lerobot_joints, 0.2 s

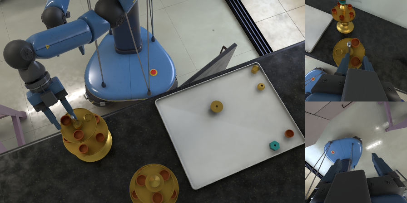R joints 1 -30 140 0 -109 -2, 240 -220 -1, 0 0 -100, 0 -100 0, 94. L joints -47 54 63 -40 -103 62, 627 -160 245, 56 32 -77, 50 -87 0, 41. Torso joints 639. Base. Camera 910 74 1062, -37 3 -93, 8 100 0
{"right_j1.pos": 1.5, "right_j2.pos": -30.4, "right_j3.pos": 139.9, "right_j4.pos": 0.0, "right_j5.pos": -109.5, "right_j6.pos": -1.5, "right_grip.pos": 100, "left_j1.pos": -46.6, "left_j2.pos": 54.4, "left_j3.pos": 63.2, "left_j4.pos": -39.9, "left_j5.pos": -102.7, "left_j6.pos": 62.4, "left_grip.pos": 43, "t1.pos": 639.2, "forward.pos": 0.0, "left.pos": 0.0, "turn_left.pos": 0.0}

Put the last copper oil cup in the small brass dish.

{"right_j1.pos": 1.5, "right_j2.pos": -30.4, "right_j3.pos": 139.9, "right_j4.pos": 0.0, "right_j5.pos": -109.5, "right_j6.pos": -1.5, "right_grip.pos": 100, "left_j1.pos": -46.6, "left_j2.pos": 54.5, "left_j3.pos": 63.8, "left_j4.pos": -40.0, "left_j5.pos": -103.3, "left_j6.pos": 61.9, "left_grip.pos": 43, "t1.pos": 639.2, "forward.pos": 0.0, "left.pos": 0.1, "turn_left.pos": 0.0}
